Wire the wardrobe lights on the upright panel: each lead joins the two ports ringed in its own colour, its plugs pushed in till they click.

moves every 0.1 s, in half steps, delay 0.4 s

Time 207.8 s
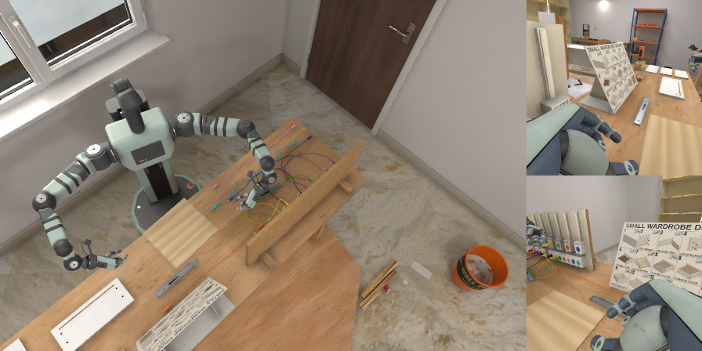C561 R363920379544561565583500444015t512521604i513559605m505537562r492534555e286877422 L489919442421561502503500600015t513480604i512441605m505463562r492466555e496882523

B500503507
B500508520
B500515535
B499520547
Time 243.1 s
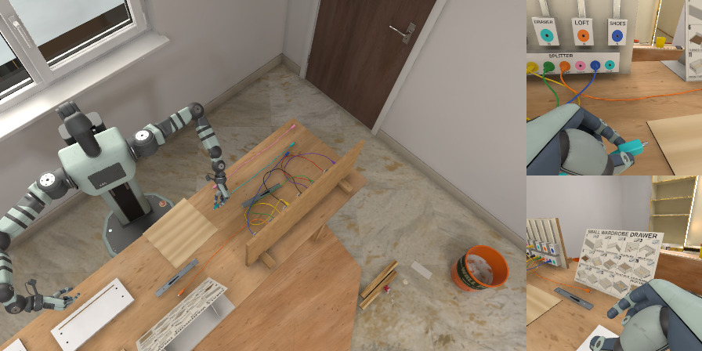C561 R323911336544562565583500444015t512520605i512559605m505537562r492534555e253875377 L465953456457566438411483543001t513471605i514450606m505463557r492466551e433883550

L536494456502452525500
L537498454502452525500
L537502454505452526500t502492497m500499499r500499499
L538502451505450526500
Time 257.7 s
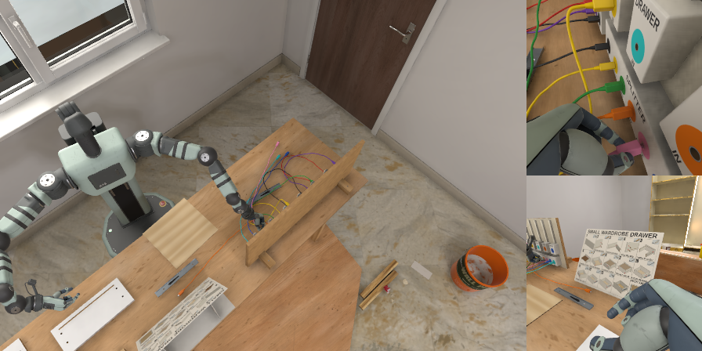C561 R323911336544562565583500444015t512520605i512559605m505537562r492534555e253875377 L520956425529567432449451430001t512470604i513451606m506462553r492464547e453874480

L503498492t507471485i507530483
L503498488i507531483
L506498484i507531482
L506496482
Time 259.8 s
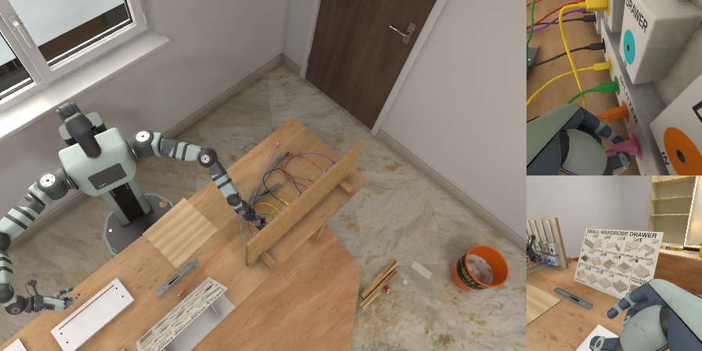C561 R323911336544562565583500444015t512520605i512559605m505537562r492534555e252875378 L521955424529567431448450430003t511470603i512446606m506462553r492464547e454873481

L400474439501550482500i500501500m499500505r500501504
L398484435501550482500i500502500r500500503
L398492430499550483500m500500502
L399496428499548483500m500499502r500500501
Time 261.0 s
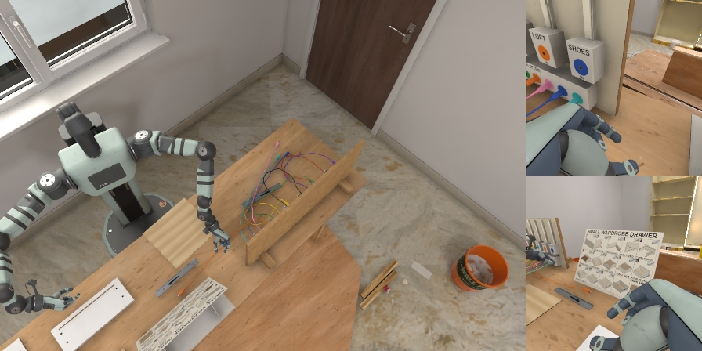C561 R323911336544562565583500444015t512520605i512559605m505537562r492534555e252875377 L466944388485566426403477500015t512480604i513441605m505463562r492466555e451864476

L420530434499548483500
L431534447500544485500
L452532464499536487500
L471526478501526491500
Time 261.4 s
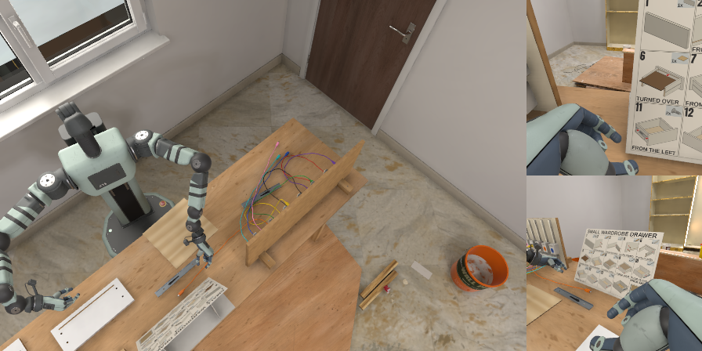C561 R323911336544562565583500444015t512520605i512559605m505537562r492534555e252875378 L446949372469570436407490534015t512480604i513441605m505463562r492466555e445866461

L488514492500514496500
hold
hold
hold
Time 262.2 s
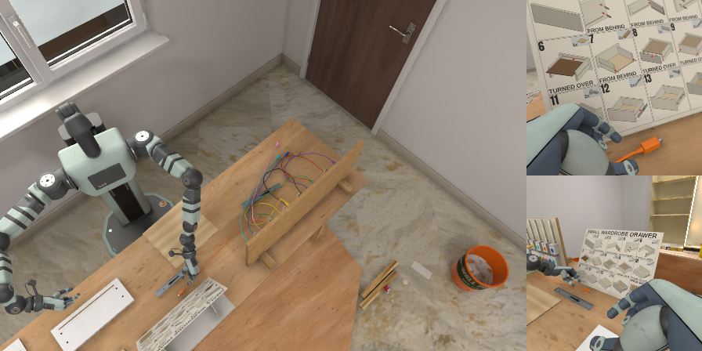C561 R323911336544562565583500444015t512520605i512559605m505537562r492534555e252875378 L432957360458574448423500563015t512480604i513441605m505463562r492466555e439872451

hold
L502498504
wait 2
L493508483
L485518465t501495499i501505499m500500499
L478528459500502500500t500499500i500501500m500501500
L480534463500504500500t500497500i500503500m500501500
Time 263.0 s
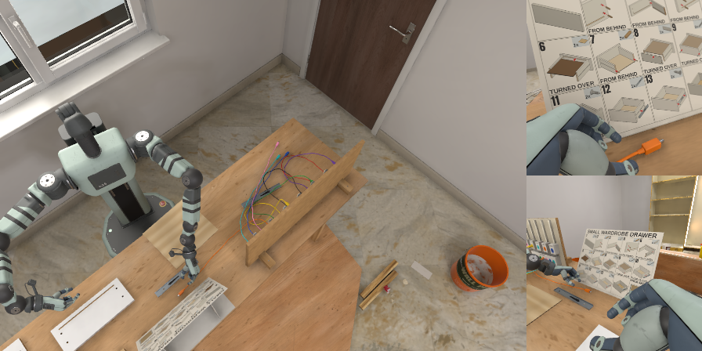C561 R323911336544562565583500444015t512520605i512559605m505537562r492534555e252875378 L432957360458574448422500563015t512480604i513441605m505463562r492466555e439872451

L485532476t501492498i501508498m500500498r500500498
L491526489498502501500t500499500i500502500m500499500r500500501
L496518495t500498501i500503501r500500501
L497514499t499500501i499500501
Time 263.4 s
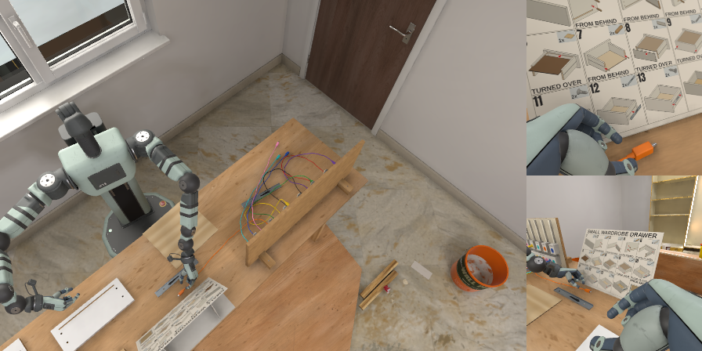C561 R323911336544562565583500444015t512520605i512559605m505537562r492534555e252875378 L429962353457575449423500564011t513477604i513443605m505464562r492466555e433879444

Lt500498501i500503501m500500501
L499506503t499496500i500505500
Lt499495500i500506500
Lt499494500i501507500
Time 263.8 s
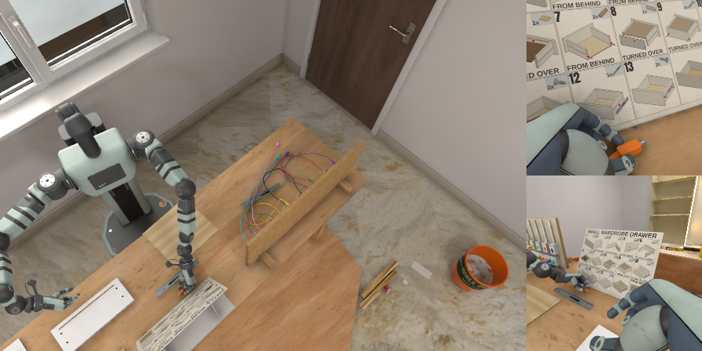C561 R323911336544562565583500444015t512520605i512559605m505537562r492534555e252875378 L427967350457574449424500565007t513475604i513447605m505463562r492466556e431884443

L498504505t499497499i501504499
L498494505t500490497i502510496m500500498r500500498
L499478507t500485494i502516493m500500497
L506450513502494504500r500500497
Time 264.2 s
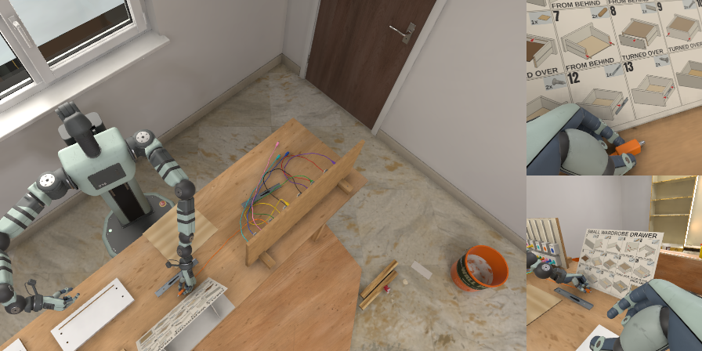C561 R323911336544562565583500444015t512520605i512559605m505537562r492534555e253875377 L428967350457574448424501565003t514473605i513450606m505463562r492466556e430884442

L513430525501486508500t501490497i502510497m500500497
L527414543501476513500t501493497i502508497m500500497r500500498e544438546
L541410561501468517500r500500498e549432564
L556416574501462522500t501492497i501509496m500500497r500500498e549440575
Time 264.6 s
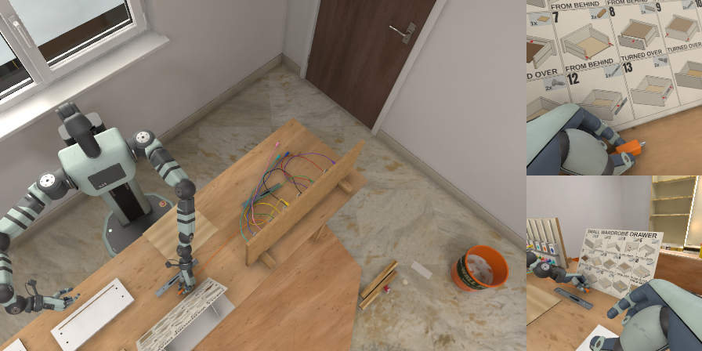C561 R323911336544562565583500444015t512520605i512559605m505537562r492534555e252875378 L427964350457574449424500565001t513471605i513451606m505463560r492466554e432879444

L563430582501458523500t501489497i501510496r500500498e543452575
L570446587501458523500t501487496i501512496m500500498r500500498
L575454590501458523500t502486495i502513495m500500498r500500498
L579464592501458523500t502484495i503515494m500500498r500499498
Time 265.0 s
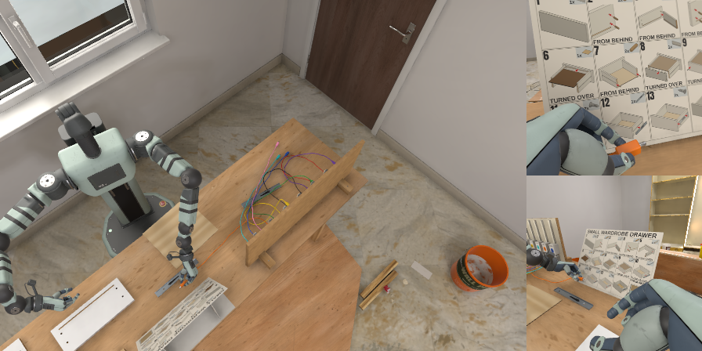C561 R323911336544562565583500444015t512520605i512559605m505537562r492534555e252875378 L434947359460570441413491549002t513472604i514451606m505463557r492466552e442865456

L581470592501458523500t502483494i503517493m500500498
L582476591501458523500t501486495i502514494m500499498r500499499
L584480590502458525500t501488496i501513495r500499499
L586484589502458525500t501493498i501507498
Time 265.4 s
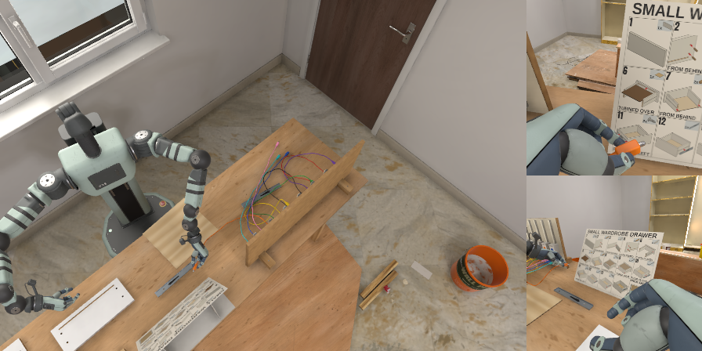C561 R323911336544562565583500444015t512520605i512559605m505537562r492534555e252875378 L449935377468564430405475520001t513471604i513451605m505463555r492466549e450858475

L587488587501458523500
L588494584501458523500r500499499
L589496581501458523500i501509497m500500501e503516547
L593498580501456523500
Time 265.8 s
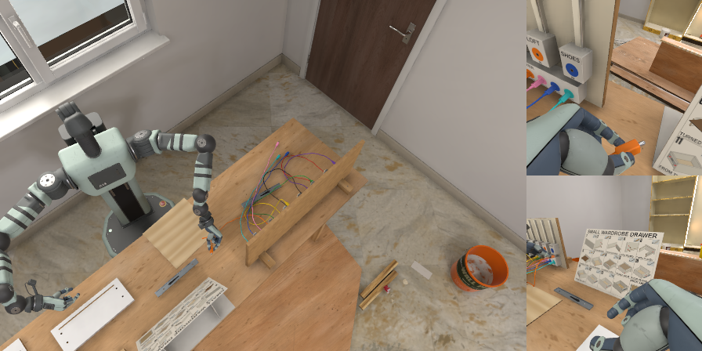C561 R323911336544562565583500444015t512520605i512559605m505537562r492534555e252875377 L466931396479560422410458492002t513471604i513451605m505462553r492465548e453857492

L595502575502456525500
L595508564502456525500
L595510553502456525500
L581512531502464519500t501491497i502510496
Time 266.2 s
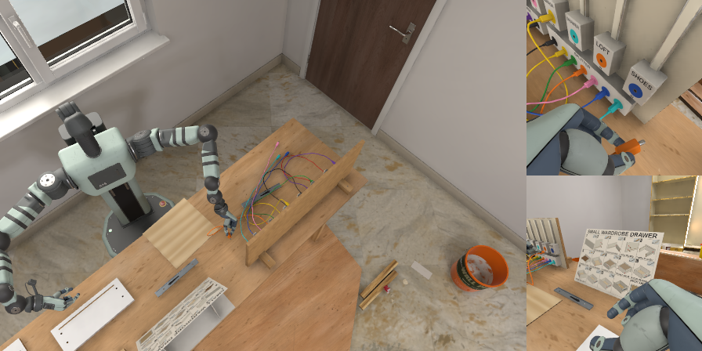C561 R323911336544562565583500444015t512520605i512559605m505537562r492534555e253875377 L486930413493558419425443466002t514471604i513451606m505462553r492464547e453860503

L560512509501474513500t501489497i502512496
L540510496501486506500t501487496i502513495m500500499
L524506490t501485495i502514495
L510500493t501491497i502510497
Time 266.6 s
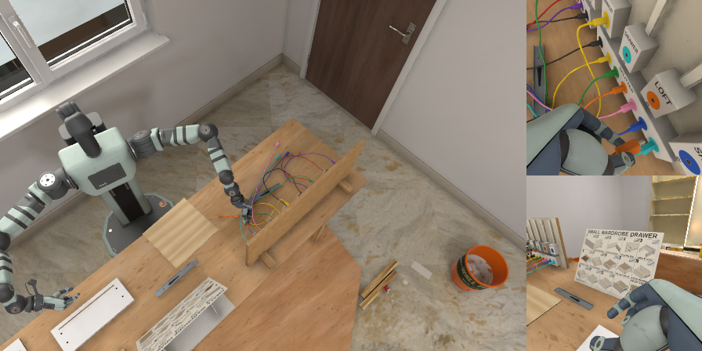C561 R323911336544562565583500444015t512520605i512559605m505537562r492534555e253875377 L506932426508559419451432445002t514471604i513451606m505462553r492464547e454860500

Lt500493498i501508498
L499498503t501493498
Lm500500501
Lr500500501
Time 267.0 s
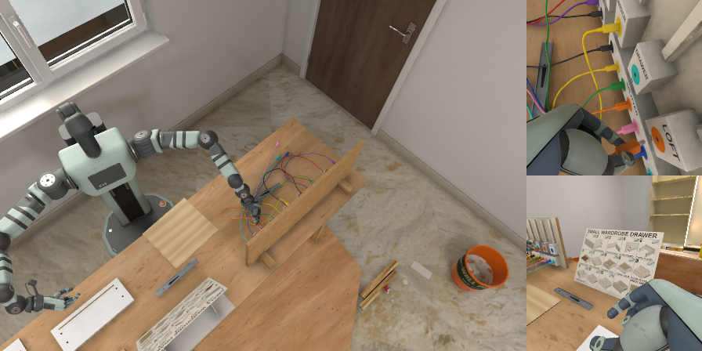C561 R323911336544562565583500444015t512520605i512559605m505537562r492534555e252875378 L514934425513559421459430441002t514471604i513451606m505462553r492464547e454861493

hold
hold
L496498502
hold
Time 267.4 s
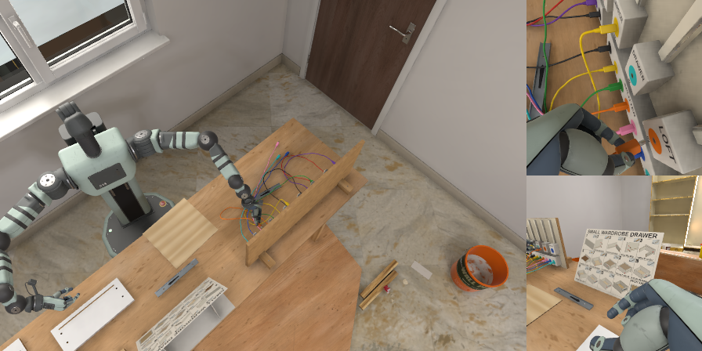C561 R323911336544562565583500444015t512520605i512559605m505537562r492534555e252875378 L514934425513559421459430441002t514471604i513451606m505462553r492464547e454861493

hold
hold
L502502499501502502500
L505504496501504502500
L504504494501506502500
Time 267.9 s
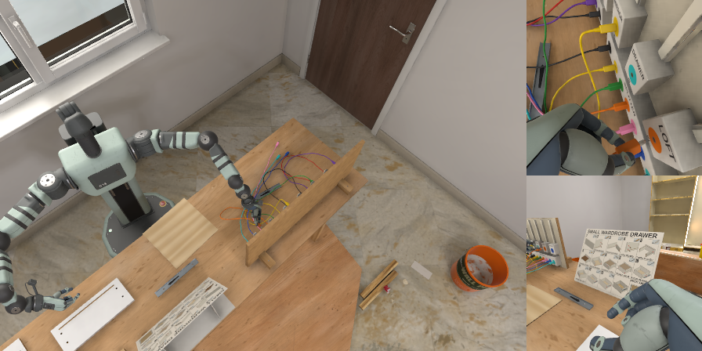C561 R323911336544562565583500444015t512520605i512559605m505537562r492534555e252875377 L514934425513559421459430441002t514471604i513451606m506462553r492464548e454861493

L505504496501506502500
L505502496501504502500
L505500496
L503498497
L503498497
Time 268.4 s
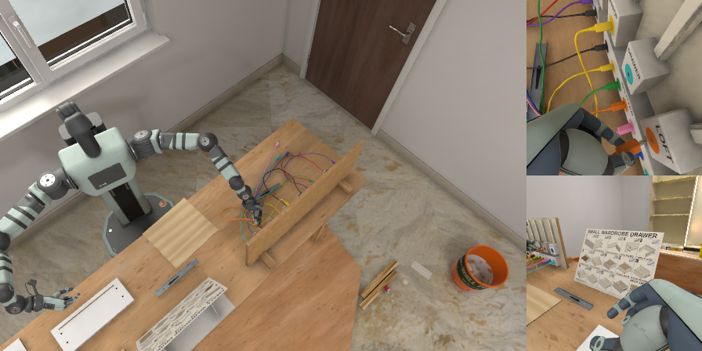C561 R323911336544562565583500444015t512520605i512559605m505537562r492534555e252875377 L515935424510560421458430442002t514471604i513451606m506462553r492464548e454862490

hold
hold
hold
L501498502500502500500t500491497i502511496
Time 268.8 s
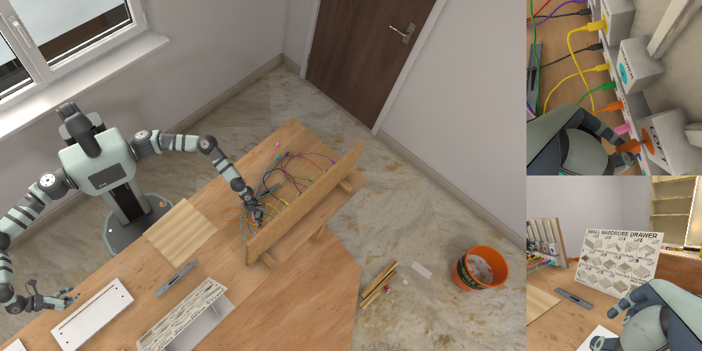C561 R323911336544562565583500444015t512520605i512559605m505537562r492534555e252875378 L516935423508560421458430442002t514471604i513451606m506462553r492464548e454862488

L502498499r500500499
L503498497500502500500t500490497m500500499
L506498493t501490497
L508498492t501488496i502513495
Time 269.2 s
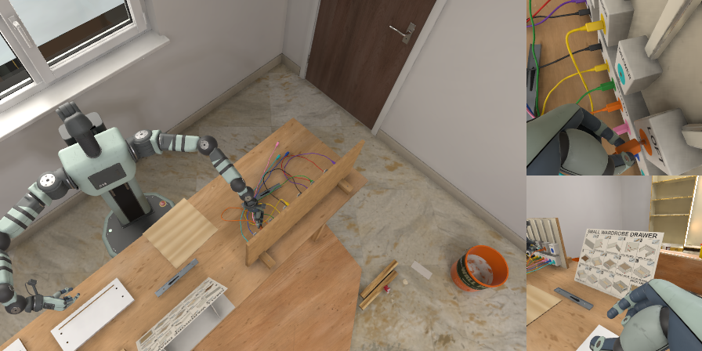C561 R323911336544562565583500444015t512520605i512559605m505537562r492534555e252875378 L516935422508560421458430442002t514471604i513451606m506462553r492464548e454862487

L507498491t503485495i503515494
Lt504483494i503517493
Lt505481493i504519491
Lt505480492i504521490
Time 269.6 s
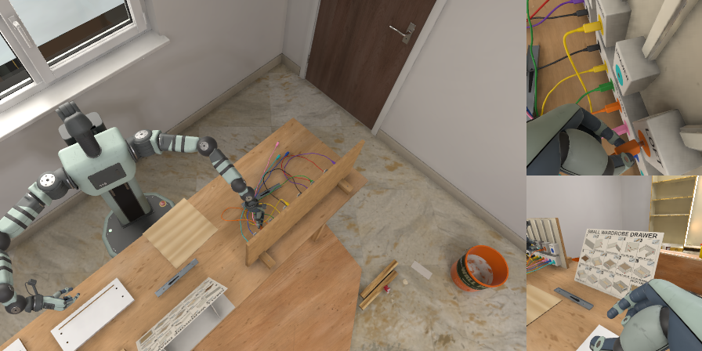C561 R323911336544562565583500444015t512520605i512559605m505537562r492534555e253875377 L517935422507561421457430442002t512471604i513451606m506462553r492464547e453863485

Lt505478491i504522489
hold
Lt506479491
hold
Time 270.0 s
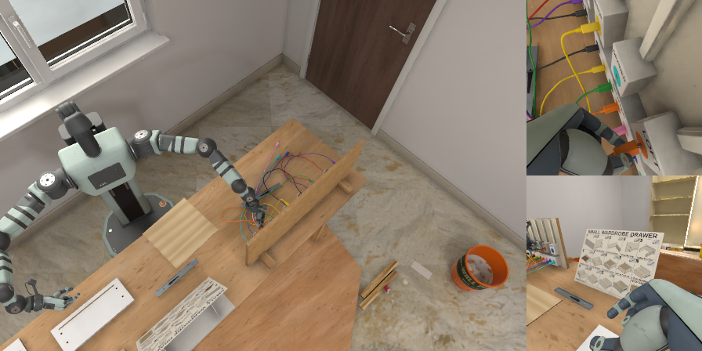C561 R323911336544562565583500444015t512520605i512559605m505537562r492534555e253875377 L518935422507561421457430442001t512471604i513452605m506462553r492464547e453863484

hold
hold
L504496489t507476489i504526486
L504494485t507472486i505530483
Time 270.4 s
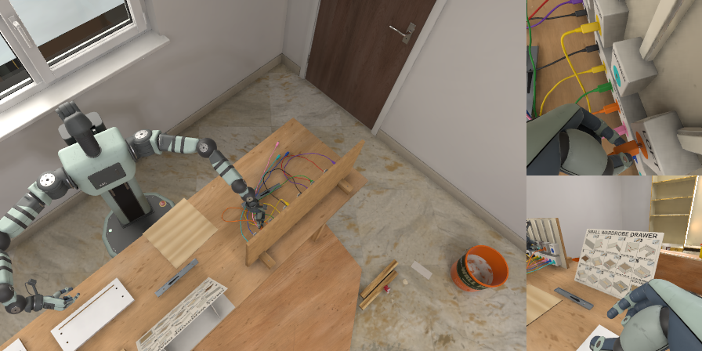C561 R323911336544562565583500444015t512520605i512559605m505537562r492534555e253875377 L518935422507561421457430442001t512470604i514451605m506462553r492464547e453863484

L505494481t508472486
L506494478
L507494475
L507494475
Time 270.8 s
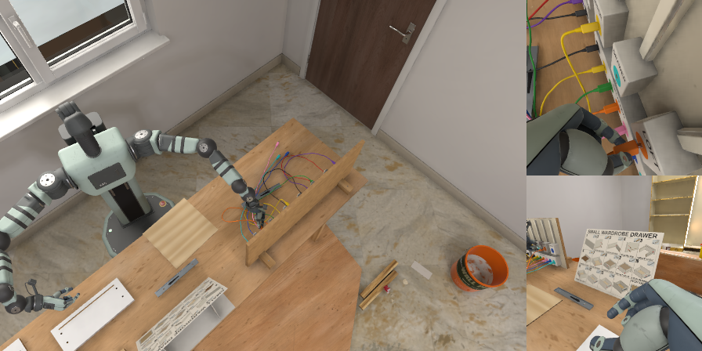C561 R323911336544562565583500444015t512520605i512559605m505537562r492534555e253875377 L518935421507561421458430442000t511470604i514451605m506462553r492464547e453863483

Lt505472485i507531482
hold
hold
hold
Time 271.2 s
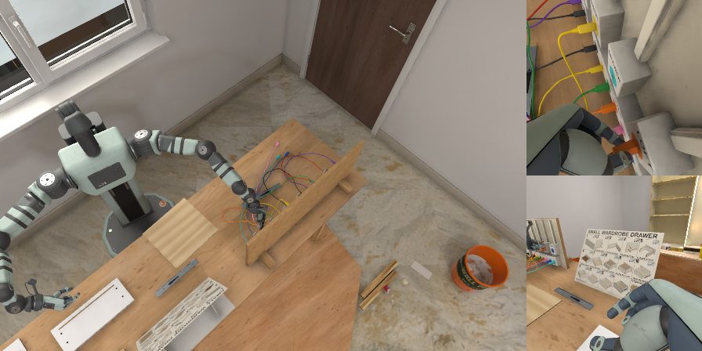C561 R323911336544562565583500444015t512520605i512559605m505537562r492534555e253875377 L519935420508562422458431442000t511469603i513451606m506462553r492464547e452864480

L501496491497502499500t504486495i503518493
L499500498t500501500i500501500
L501502502i500500499
L499500507t500501500i500499500
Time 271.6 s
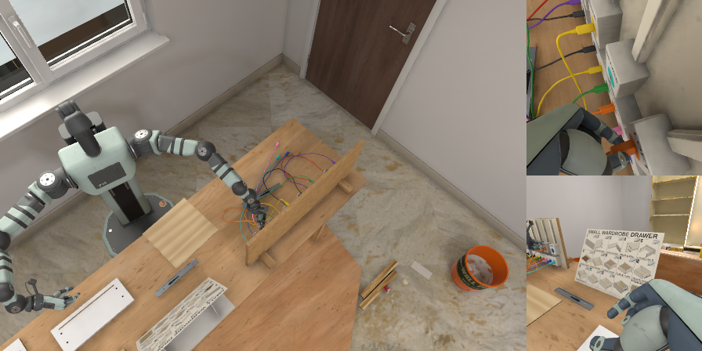C561 R323911336544562565583500444015t512520605i512559605m505537562r492534555e253875377 L519935420508562422458431442000t509467603i513450606m506462553r492464547e452864480

L497490512t501500500
L493476520497502499500t501500500i500499500
L484460524496510495500t501504500i500496500
L471450523492522492500t502509501i500494499m500500502r500501504
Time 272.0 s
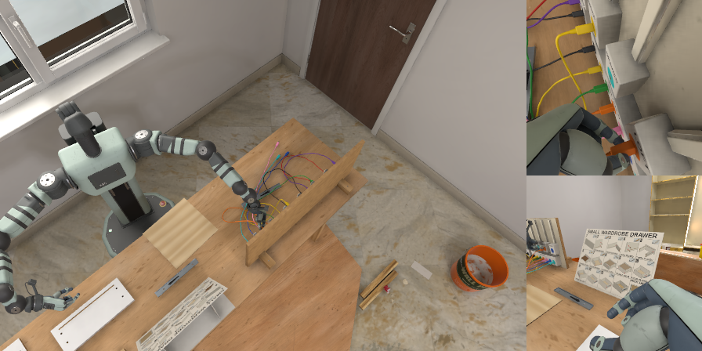C561 R323911336544562565583500444015t512520605i512559605m505537562r492534555e253875377 L519935420507561421457430443002t509470603i513448606m506462553r492464547e453864482

L462452518490536487500m500501506r500502505
L456460510486546482500t502506501i500497499m500500505r500502506
L453466503483550481500m500501506r500501505
L452470499483552481500t501502500i500501500m500500505
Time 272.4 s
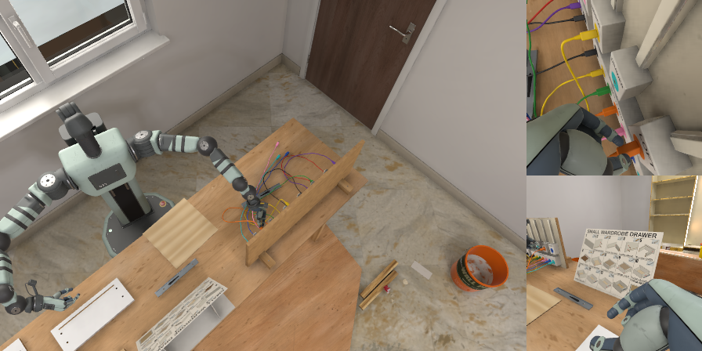C561 R323911336544562565583500444015t512520605i512559605m505537562r492534555e252875378 L517930423504559419453430446006t510472603i513445606m506462553r492464547e454859492

L449474498484552483500t501501500m500500502r500500502
L447476494484552483500m500500502
L446478491483552481500r500500501
L448482490483552481500
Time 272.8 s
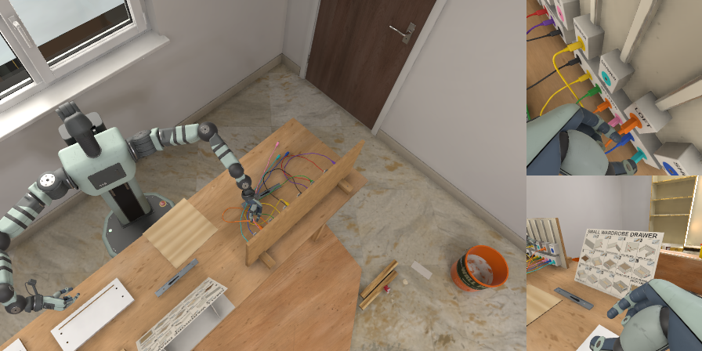C561 R323911336544562565583500444015t512520605i512559605m505537562r492534555e253875377 L508921424484551416431433472014t512479604i513441605m506463559r492466554e453860509

L448484490484552483500m500500501
L447486488484552483500
L446488486483552481500
L445490484483552481500
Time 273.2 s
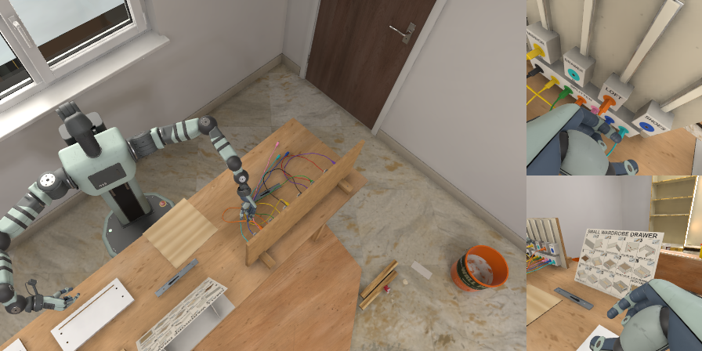C561 R323911336544562565583500444015t512520605i512559605m505537562r492534555e253875377 L496917422460546421419442508015t513480604i513441605m506463561r492466555e452864517

L447492483483550481500
L447496483484550483500
L448498485484552483500
L448498485484552483500
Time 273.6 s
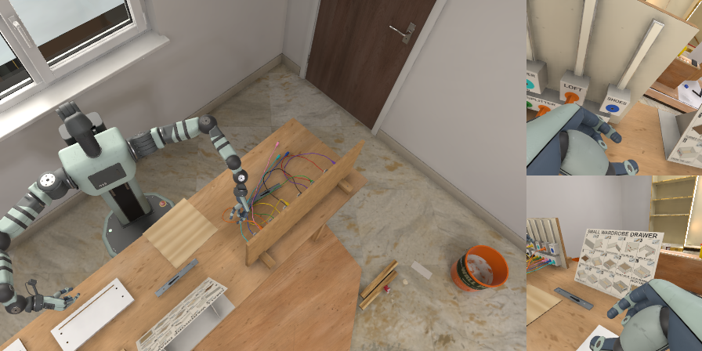C561 R323911336544562565583500444015t512520605i512559605m505537562r492534555e253875377 L484914420438544435422457545015t513480604i513441605m506463562r492466555e452865517

L449502483484550483500
L451504482483550481500
L452510484483552481500
L455514487484552483500
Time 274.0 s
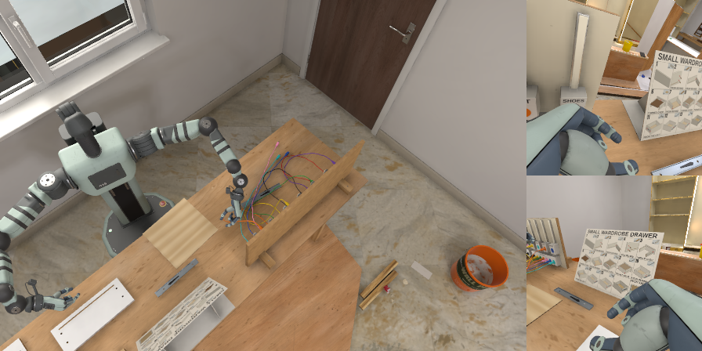C561 R323911336544562565583500444015t512520605i512559605m505537562r492534555e253875377 L473913416424547455439473575015t513480604i513441605m506463562r492466555e453863511

L460522489484550483500
L467526490484546483500
L481518495489530489500
L491506499
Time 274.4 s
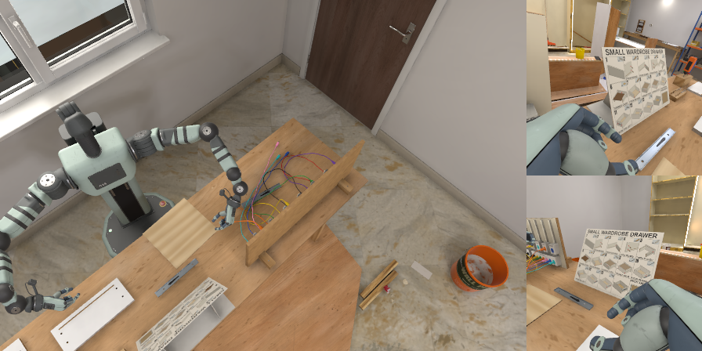C561 R323911336544562565583500444015t512520605i512559605m505537562r492534555e253875377 L463915413419555479469490594015t513480604i513441605m506463562r492466555e454863501

hold
hold
hold
hold
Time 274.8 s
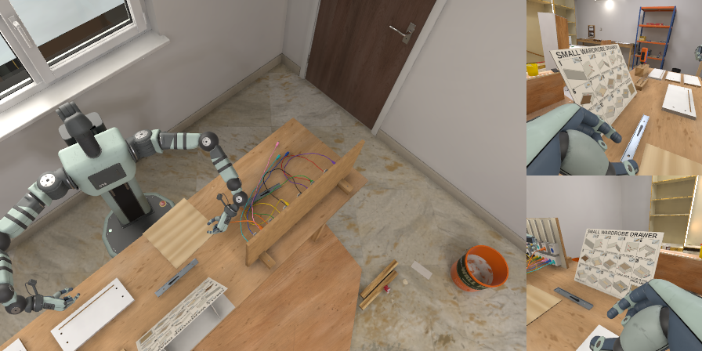C561 R323911336544562565583500444015t512520605i512559605m505537562r492534555e252875378 L458920412421562496495500600015t513480604i513441605m506463562r492466555e454864493

B500503501
B499511506
B498523513
B496536520
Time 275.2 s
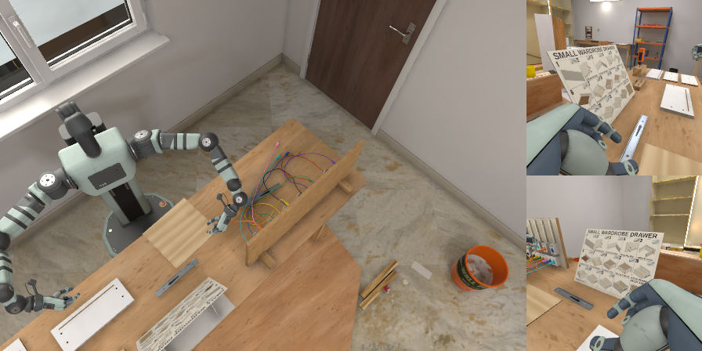C561 R323911336544562565583500444015t512520605i512559605m505537562r492534555e252875378 L458920412421561496495500600015t513480604i513441605m506463562r492466555e454864493

B495547525
B494556529
L502500506 B493561533
B493565535
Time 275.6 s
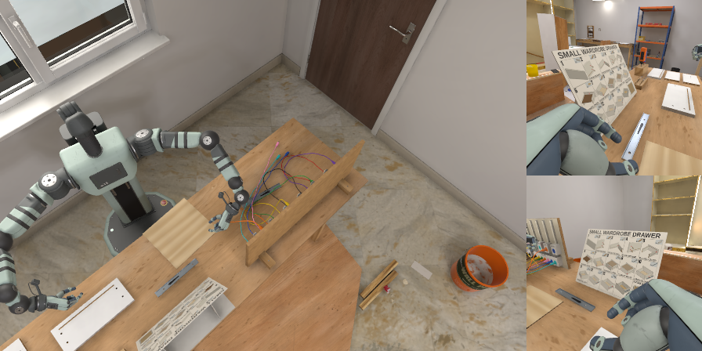C561 R330912339543561566584500446015t512520605i512559605m505537562r492534555e263875380 L463919418422562494492500600015t513480604i513441605m506463562r492466555e461864503

B493565536
B493564534
B493559532
B494553529
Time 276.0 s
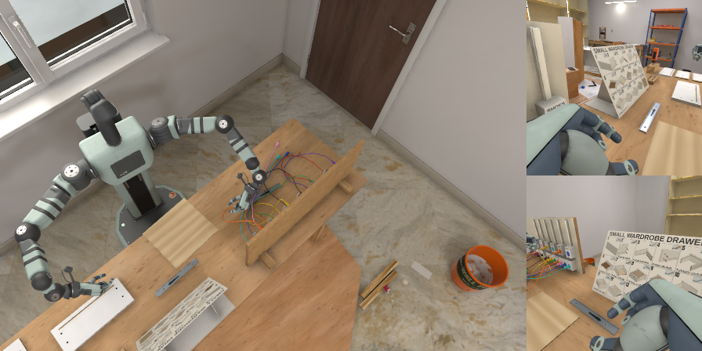C561 R363911356536562570589500454015t512520605i512559605m505537562r492534555e292875391 L489920446422561487483500599015t513480604i513441605m506463562r492466555e478864531

B495544525
B497533518
B498521511
B499510505
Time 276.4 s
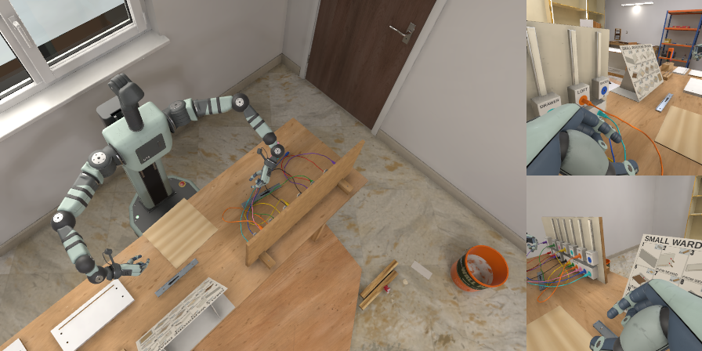C561 R396911377529562573593500462015t512520605i512559605m505537562r492534555e321875404 L512920479424561479474500597015t513480604i513441605m506463562r492466555e492864561

B501507504
B503515509
B505529515
B506541521
